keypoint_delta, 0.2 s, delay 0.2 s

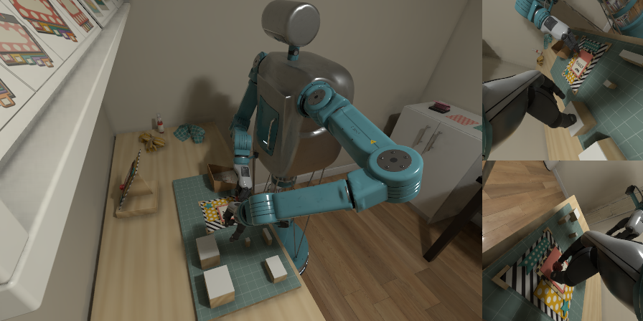R 9 684 684, -29 95 -10, 33 1 -94, 12, tips 15 26 124, 15 62 126, 6 44 67. L -18 607 463, -33 94 -12, 33 0 -94, 26, tips 15 -18 125, 15 -75 125, 7 -43 74. Base. Camera 1550, 2 59 81, 100 -3 0

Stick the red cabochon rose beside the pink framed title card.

R500502499505499487497499510t500507498i501494498m500500500 Lt500499500i500500500m500500500 B500500500
